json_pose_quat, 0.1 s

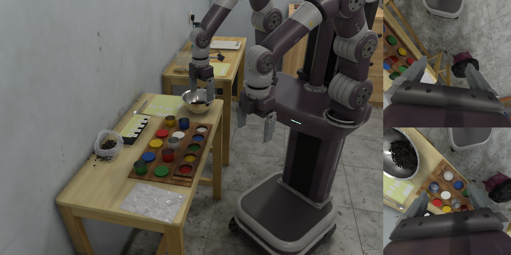R 317 -266 185, 0 0 -100, 0 100 0, 94. L 403 89 225, 0 0 -100, 0 100 0, 94. Base. Camera 1012 594 755, -50 -67 -55, -79 62 -4
{"right": {"position": [0.317, -0.266, 0.185], "rotation": [0.001, 0.000, -1.000, -0.001], "gripper": 0.094}, "left": {"position": [0.403, 0.089, 0.225], "rotation": [0.000, 0.000, -1.000, 0.000], "gripper": 0.094}, "base": [0.000, 0.000, 0.000]}

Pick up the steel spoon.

{"right": {"rotation": [0.001, 0.000, -1.000, 0.000]}, "base": [-0.005, -0.040, 0.090]}
